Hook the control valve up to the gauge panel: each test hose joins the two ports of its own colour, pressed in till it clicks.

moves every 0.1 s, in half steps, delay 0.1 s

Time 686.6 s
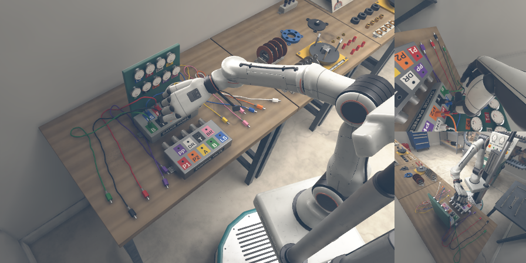C555 R483725419453583529428483433020t524538654i524596657m509562605r486557591l469555584e602632363

R485502412466530469500
R487516416465532470500
R488534420464532468500r500500501
R487552426463532467500
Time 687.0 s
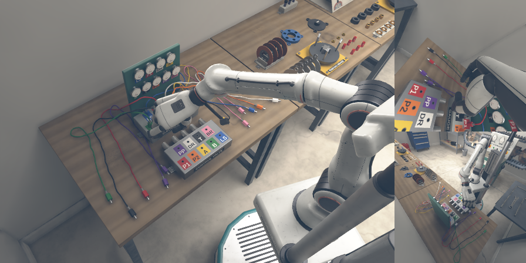C555 R481728400481597514410488457020t524538654i524596657m509562605r486557593l469555584e602631357

R486566433463534467500
R491574440464532468500
R493574443466530472500
R494566452472526478500
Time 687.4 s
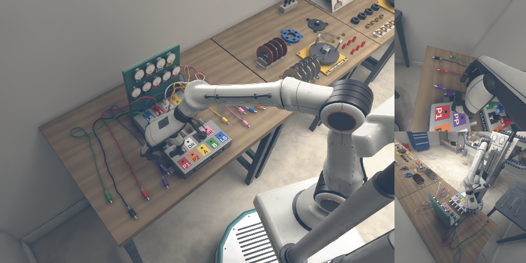C555 R480744384507599488402505481020t524538654i524596657m509562605r486557594l469555584e591634360

R498558463480518484500
R501540478487510491500
R501524490
R501510497
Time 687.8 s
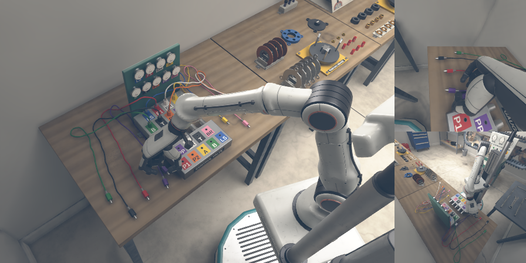C555 R479755376516595473401515492020t524538654i524596657m509562605r486557594l469555584e582638363

hold
hold
hold
R506516494500502500500t500504500i500495500
R510534489t500505500
